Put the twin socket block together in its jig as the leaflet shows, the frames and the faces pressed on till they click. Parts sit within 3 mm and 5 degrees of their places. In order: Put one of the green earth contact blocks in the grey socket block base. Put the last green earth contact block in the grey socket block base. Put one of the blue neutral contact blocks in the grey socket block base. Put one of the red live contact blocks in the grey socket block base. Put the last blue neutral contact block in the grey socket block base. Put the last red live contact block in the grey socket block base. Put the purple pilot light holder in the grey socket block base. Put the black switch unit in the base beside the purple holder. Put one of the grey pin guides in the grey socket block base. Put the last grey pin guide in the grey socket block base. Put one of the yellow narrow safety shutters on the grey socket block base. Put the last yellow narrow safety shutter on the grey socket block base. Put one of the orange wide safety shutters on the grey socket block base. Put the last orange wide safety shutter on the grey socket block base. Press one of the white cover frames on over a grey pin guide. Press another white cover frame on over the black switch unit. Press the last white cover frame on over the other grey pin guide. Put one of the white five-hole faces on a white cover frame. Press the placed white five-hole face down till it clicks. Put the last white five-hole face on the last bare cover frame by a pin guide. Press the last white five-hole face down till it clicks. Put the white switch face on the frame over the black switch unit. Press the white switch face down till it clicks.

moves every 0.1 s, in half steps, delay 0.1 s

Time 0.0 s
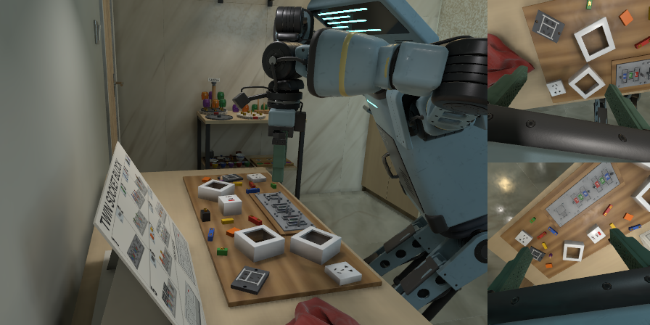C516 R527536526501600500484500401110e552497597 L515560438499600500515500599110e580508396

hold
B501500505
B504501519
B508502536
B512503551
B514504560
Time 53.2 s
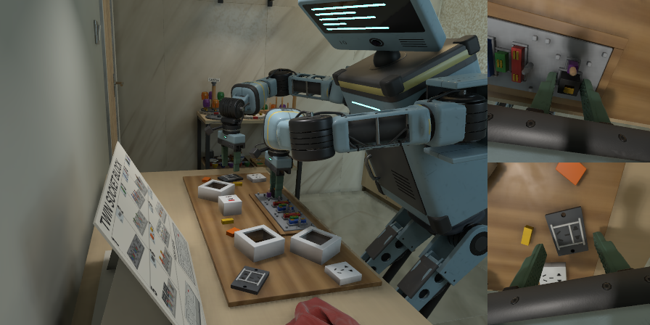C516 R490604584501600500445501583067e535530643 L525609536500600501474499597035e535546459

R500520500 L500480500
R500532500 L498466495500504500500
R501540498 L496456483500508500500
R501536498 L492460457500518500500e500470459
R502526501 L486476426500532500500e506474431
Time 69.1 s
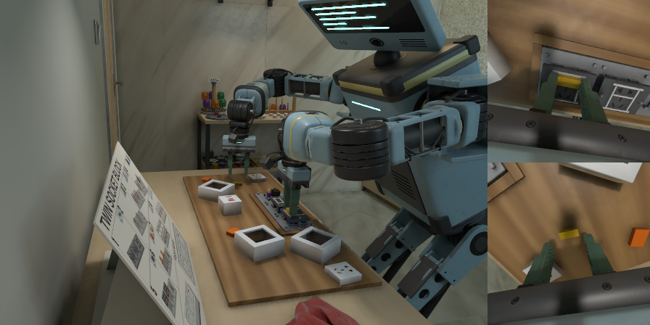C516 R497604568501600500400501501043e529529635 L530604492500600501475499597031e548542417

hold
hold
R500506500 L500494500
R500518500 L500484500
R500528500498500499500 L489476491500508500500
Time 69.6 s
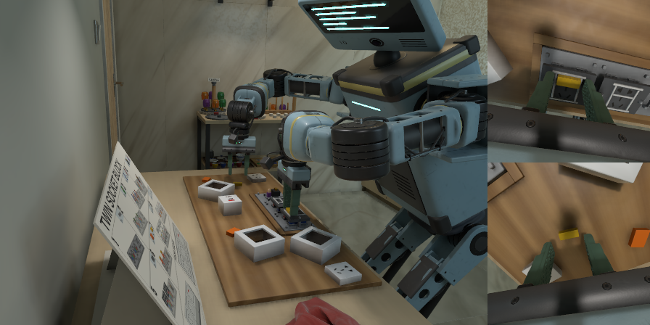C516 R497605568501600500400501501043e529530635 L530604492500600501475499597041e548542417

R500536500 L468470478500524500500
R500534500e496510494 L451472466500542500500
R500524500 L440480457500556500500
R498512499500500500484 L435486453500562500500
R500506500 L435490453500564500500e507486490
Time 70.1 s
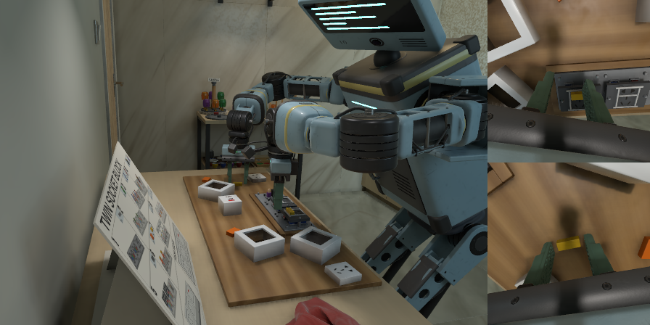C516 R497613568501600499400501501042e529533634 L519597483500600501510499599041e551537413

L436492455500562500503e506486492
R502500501500500500493 L438494456500560500500
R500494500500502500500 L445498461500550500500
R500484500500504500500 L457504469499536502500
R503464493500510500500 L470504479499524502500
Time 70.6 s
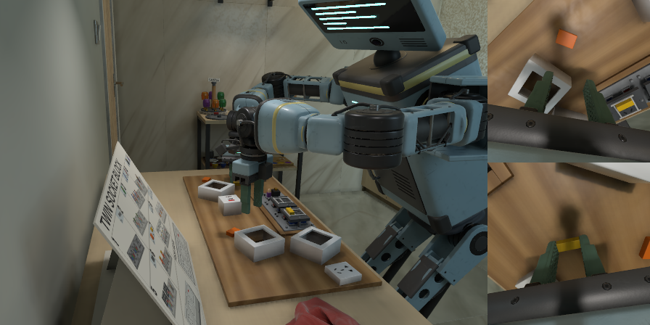C516 R497612568501600500400501502031e529533634 L502596471500600501559499581044e552535412

R510444481500522500500 L481506488500514500500
R522438459500536500500 L490506493500508500500
R536452435500546500500e479470463
R544470417500554500500
R547486409500560500500
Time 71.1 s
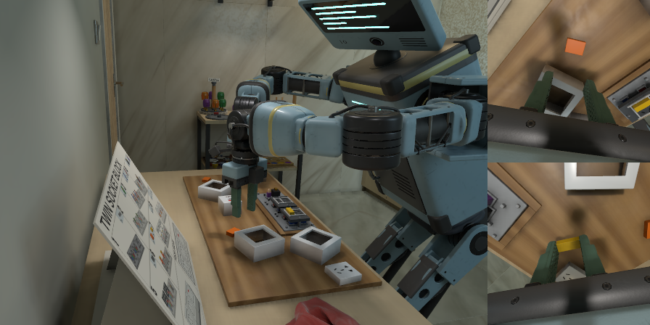C516 R503599558501600500405501533031e527527631 L499597469500600501567499574044e551536412

R550496408501562498500
R550496408500564500500
R550496408500564500500e473490417
R550498408500562500500
R547498411500556500500
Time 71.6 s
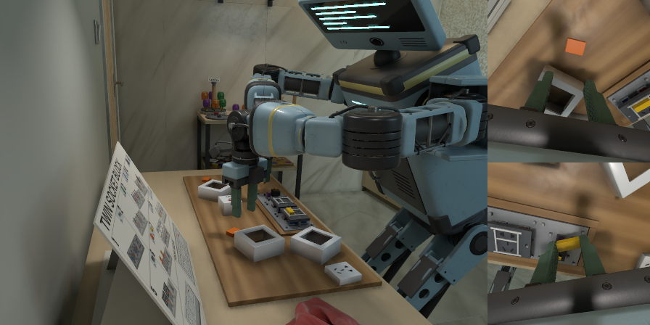C516 R516598532501600501440500580031e518525610 L499597469500600501567500575044e551536412

R545502415498550499500
R539508430498540499500
R528516449500528500500
R515522470500516500500
R505522487
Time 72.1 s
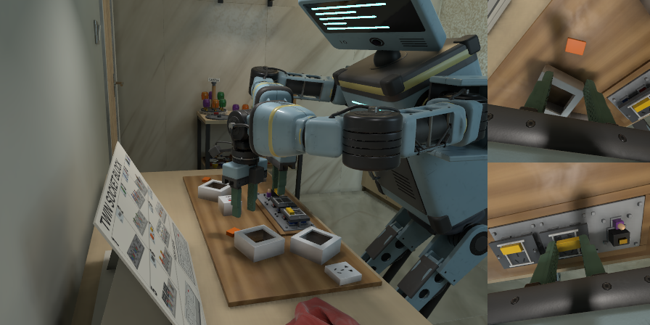C516 R527600514501600501474500596031e515526588 L499597468500600501567500575044e551536412

R501514498
hold
hold
hold
R500504500
R499508502499500502500
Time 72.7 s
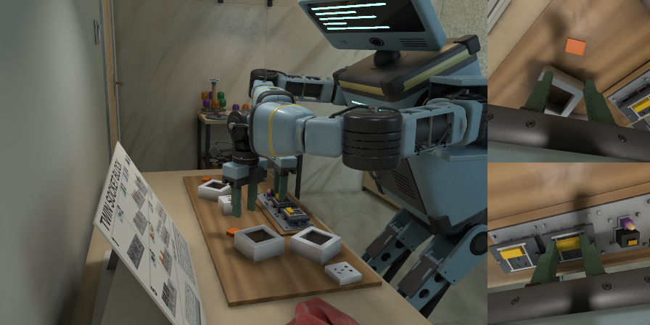C516 R527602513501600500475500597031e514528587 L499597468500600501567500575044e551536412

R500510500
R500508500
R500506500
R498506499
hold
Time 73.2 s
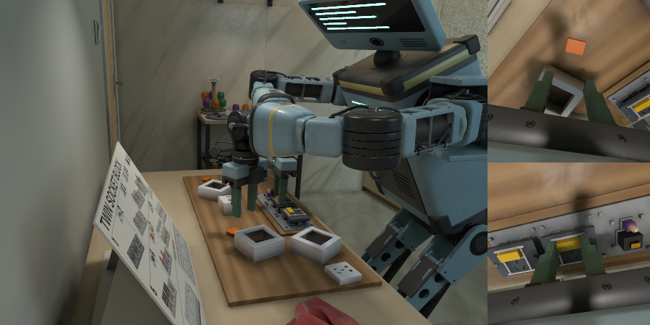C516 R527604513501600500475500597031e514529586 L499597468500600501567500575044e551536412

hold
hold
R500500500
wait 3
R500500500500500500510
hold
hold
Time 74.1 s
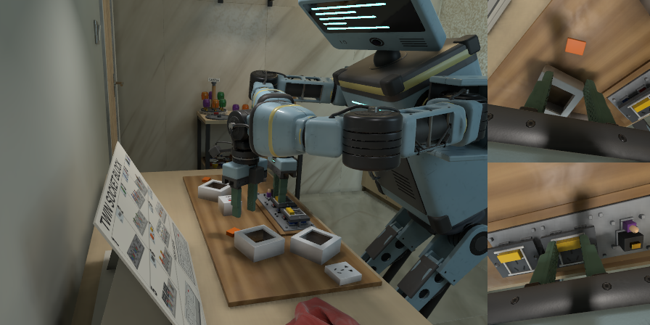C516 R527604513501600500475500597038e514530586 L499597468500600501567500575044e551536412

hold
hold
R499490502 L496500505
R498480504 L488500512
R480476522500504500500 L479506524
R459476545500508500500 L473512532
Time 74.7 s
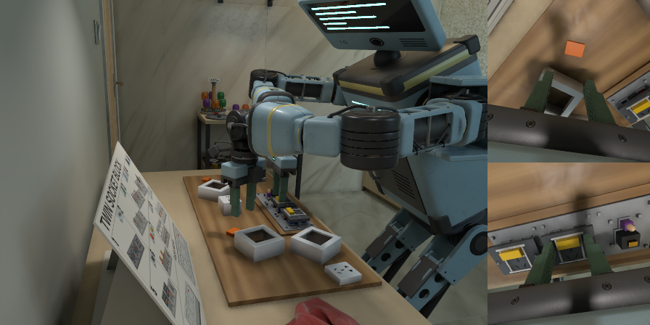C516 R527602513501600500475500597041e514528587 L497597470500600501567500575044e550536413

R441484566500512500500 L476522527
R432492578501516498503 L485530515
R429498580501518498500 L494528504
R427500580500518500500e517494572 L499518502
R427502580500520500500
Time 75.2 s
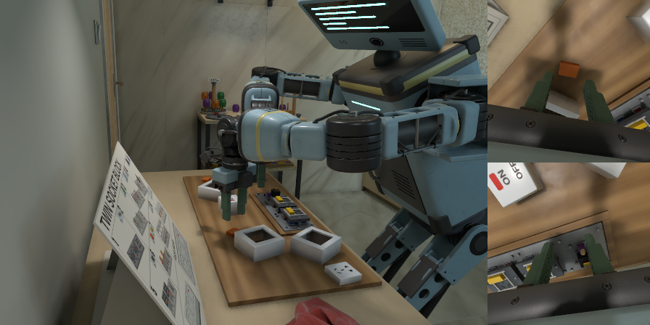C516 R511599531501600500487500599044e517527606 L492603475500600501567500575044e546539420

R426500582500520500500 L500502500
R428500582500520500500
R428500582502522501500
R429500580502520501500
R427500580500518500500
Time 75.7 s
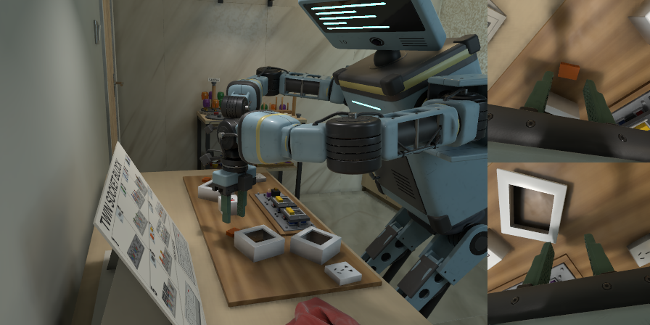C516 R491599553502600500507500600044e522527621 L493604475500600501567500575044e546540420

R428502578499518502500
R433506576499516502500e505502513
R445512563502512501500
R459518545502510501500
R476522527
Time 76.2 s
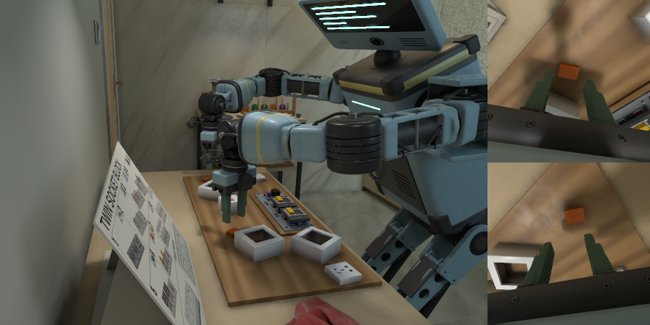C516 R472600573501600500522500598044e524529627 L493604475500600501567500575044e546540420

R488520512500502500500
R497512503
hold
hold
L500512500
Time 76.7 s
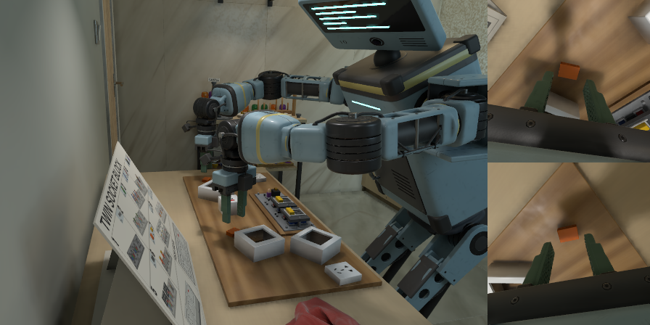C516 R468604577502600500525500597044e524531627 L493604475500600501567500575044e546540420

L500526500
L500536500
L500536500
L500530500499500502500
L500518500499500502483
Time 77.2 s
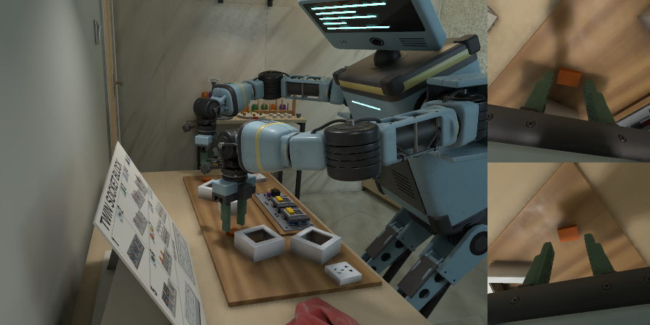C516 R468604577501600500525500597044e524531627 L493611475500600501567499575044e546544421

L502508501
L500502500
L500502500500498500493
hold
hold
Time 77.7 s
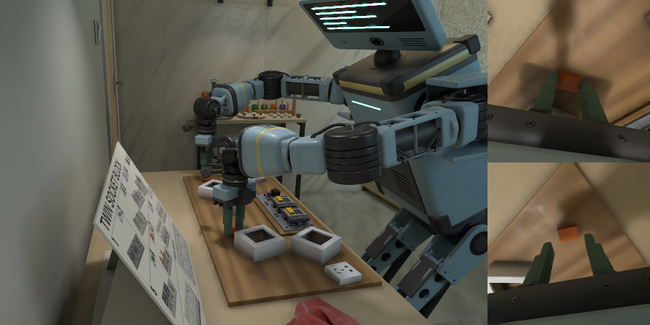C516 R468604577501600500525500597044e524531627 L493613475499600500566500575031e546545421

L500500500
L500490500
L503476499500496500500e500484496
L510456502500486500500e498472495
L522444509500474500500e503468488
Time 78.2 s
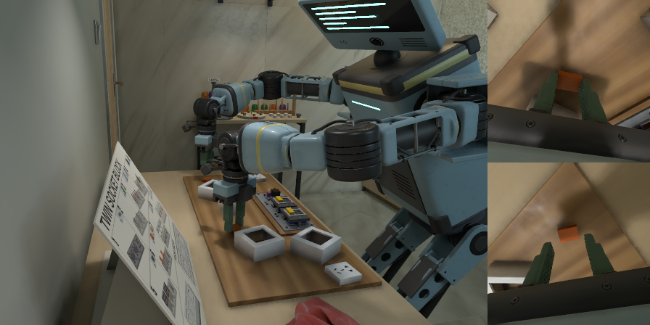C516 R468604577501600500525500597044e524531627 L493610475499600500564500577031e546543420

L546444520500460500500
L569454527501452498500
L582472533501446498500
L589486536500442500500
L591496537500440500500e505498493
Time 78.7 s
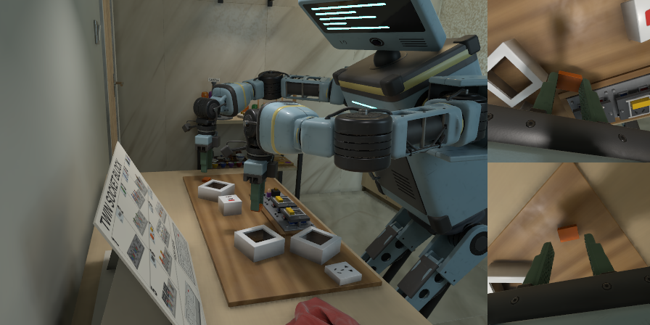C516 R468604577501600500525500597044e524531627 L510598482499600501526500597031e549537416

L589498536501442498500
L585502534501450498500
L575508532501460498500
L555516524501470498500
L537522516500480500500
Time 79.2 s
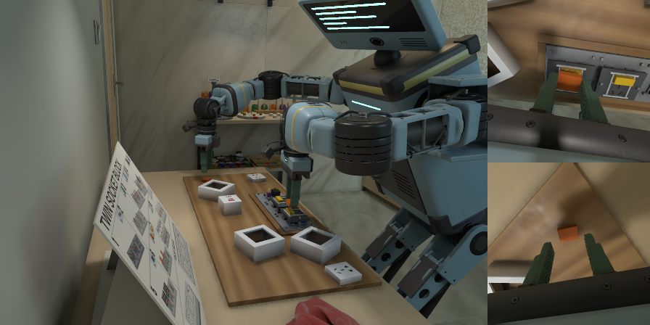C516 R468604577501600500525500597044e524531627 L532598492500600501480499598031e549539416

L518522508
L506516502
L500510500501500498500
hold
hold
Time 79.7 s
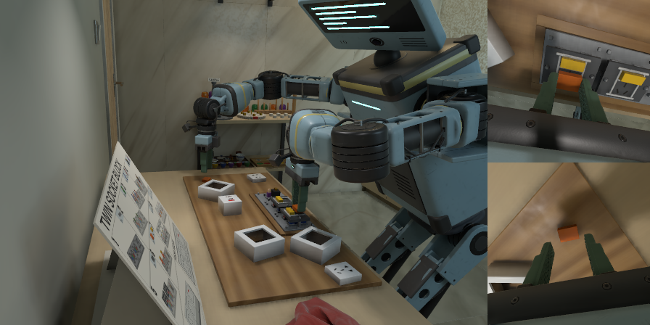C516 R468604577501600500525500597044e524531627 L536603493500600501474499597031e549542417

hold
L500502500
L501506498
L500508500
L498506499
L500506500
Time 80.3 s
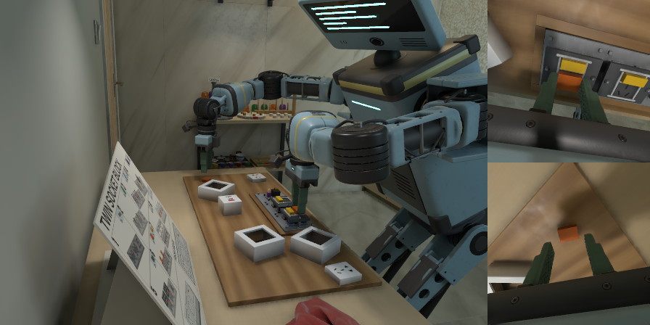C516 R468604577501600500525500597044e524531627 L536604493500600501474499597031e549543417

L500506500
L500504500e498492499
Le499496502
hold
hold
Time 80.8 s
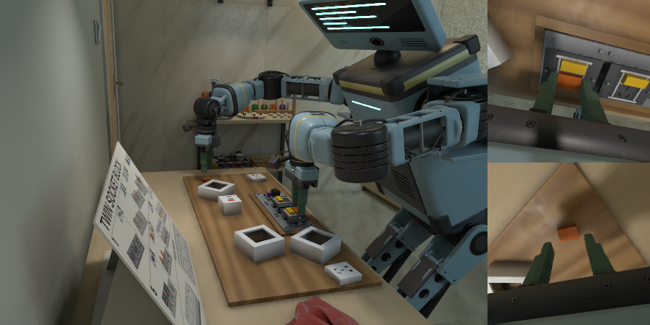C516 R468604577501600500525500597044e524531627 L536604493500600501474499597031e549543417

L500504500500500500510
hold
hold
hold
R500502500 L500498500
R500512500 L500488500
